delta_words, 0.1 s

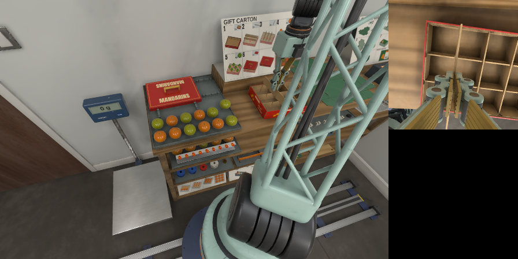R 407 519 682, 1 100 -6, 98 0 18, 2. Camera 640, 0 79 61, 100 0 0

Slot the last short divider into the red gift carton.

R down 6 close 2
